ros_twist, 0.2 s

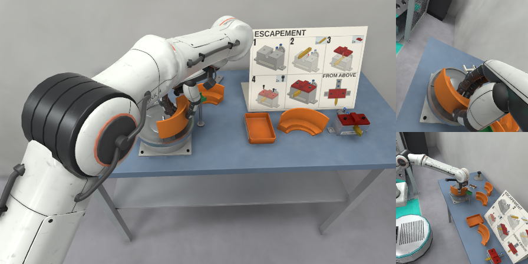R 689 -170 997, -1 0 -100, 26 96 0, 27, tips 20 43 176, 33 91 178, 9 91 178, -14 61 79, -31 59 72. Base. Camera 125 -276 1538, 67 6 -74, 8 -100 -1

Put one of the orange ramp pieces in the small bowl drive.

twist: {linear: {x: -0.015, y: -0.031, z: -0.010}, angular: {x: 0.06, y: -0.01, z: -0.04}}
gripper: {position: 0.012}
thumb: {thumb_x: 0.000, thumb_y: 0.000, thumb_z: 0.000}
index: {index_x: 0.000, index_y: 0.000, index_z: 0.000}
middle: {middle_x: 0.000, middle_y: 0.000, middle_z: 0.000}
ring: {ring_x: 0.000, ring_y: 0.000, ring_z: 0.000}
little: {little_x: 0.000, little_y: 0.000, little_z: 0.000}
cmd_vel: {linear: {x: 0.000, y: 0.000}, angular: {z: 0.00}}
